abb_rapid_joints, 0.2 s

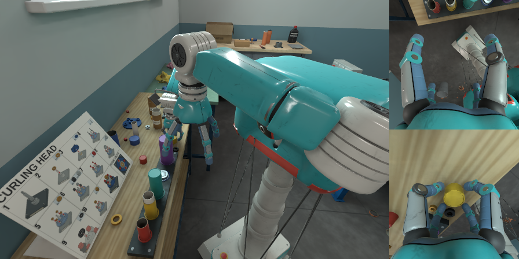R joints 25 96 -62 122 -106 54 89, 271 -462 28, 0 1 -100, -65 76 1, 52, tips 0 -33 123, 33 0 123, 0 33 123, -33 0 123. L joints 106 23 -66 78 -75 100 -10, 418 -24 356, 0 0 -100, -1 -100 0, 126, tips 0 73 123, 73 0 123, 0 -73 123, -73 0 123. Torso joints 528. Base. Camera 619 308 663, -44 -70 -57, -85 52 2
T_ROB_R: MoveAbsJ [24.8,96.0,-62.0,122.5,-105.6,53.7,89.4], vmax, fine, tool0;
T_ROB_R: g_MoveTo 52.0;
T_ROB_R: Set_thumb [0.0,-32.8,123.5];
T_ROB_R: Set_index [32.6,0.0,122.9];
T_ROB_R: Set_middle [0.0,32.7,122.9];
T_ROB_R: Set_ring [-32.8,0.0,123.1];
T_ROB_L: MoveAbsJ [105.7,22.5,-66.1,78.1,-75.5,100.5,-10.3], vmax, fine, tool0;
T_ROB_L: g_MoveTo 126.1;
T_ROB_L: Set_thumb [0.0,72.7,123.1];
T_ROB_L: Set_index [72.8,0.0,123.1];
T_ROB_L: Set_middle [0.0,-72.8,123.1];
T_ROB_L: Set_ring [-72.8,0.0,123.1];
Set_torso [527.8];
Set_base [0.0,0.0,0.0];

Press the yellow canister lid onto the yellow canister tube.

T_ROB_R: MoveAbsJ [24.6,95.3,-62.1,122.0,-106.2,53.6,89.6], vmax, fine, tool0;
T_ROB_R: g_MoveTo 51.8;
T_ROB_R: Set_thumb [0.0,-32.7,123.5];
T_ROB_R: Set_index [32.4,0.0,122.9];
T_ROB_R: Set_middle [0.0,32.5,122.9];
T_ROB_R: Set_ring [-32.6,0.0,123.2];
